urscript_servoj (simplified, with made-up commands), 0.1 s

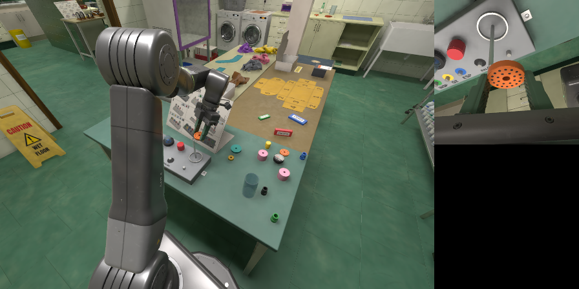R joints 65 42 66 17 91 41, 278 -453 206, 13 41 -90, -95 31 1, 44. Torso joints 472. Base. Head -52 45. Camera -120 -66 696, 43 -56 -71, -79 -62 0
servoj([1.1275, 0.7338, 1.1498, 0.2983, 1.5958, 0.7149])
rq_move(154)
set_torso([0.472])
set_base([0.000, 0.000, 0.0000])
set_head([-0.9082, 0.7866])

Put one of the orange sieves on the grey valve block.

servoj([1.0776, 0.7451, 1.1448, 0.3085, 1.5877, 0.7261])
rq_move(167)
